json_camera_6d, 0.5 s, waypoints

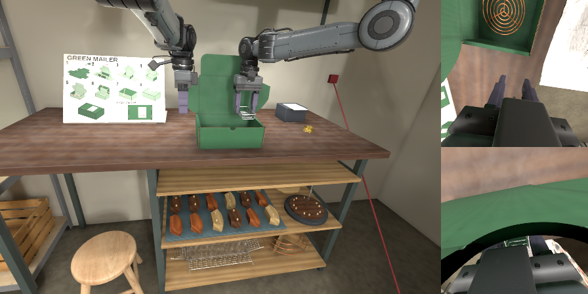R 92 -142 802, -5 90 42, 98 -2 18, 52. L -124 -130 707, -6 90 43, 16 43 -89, 36. Base. Camera 336, 6 -90 -43
{"right": {"position": [0.092, -0.142, 0.802], "rotation": [-0.169, -0.426, 0.889, 0.984, -0.023, 0.176], "gripper": 0.052}, "left": {"position": [-0.124, -0.130, 0.707], "rotation": [0.985, -0.019, 0.172, 0.163, 0.434, -0.886], "gripper": 0.036}, "base": [0.000, 0.000, 0.000]}

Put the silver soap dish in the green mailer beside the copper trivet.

{"right": {"position": [0.086, -0.069, 0.837], "rotation": [-0.169, -0.425, 0.889, 0.984, -0.023, 0.176], "gripper": 0.047}, "left": {"position": [-0.124, -0.130, 0.707], "rotation": [0.985, -0.019, 0.172, 0.163, 0.435, -0.886], "gripper": 0.036}, "base": [0.000, 0.000, 0.000]}
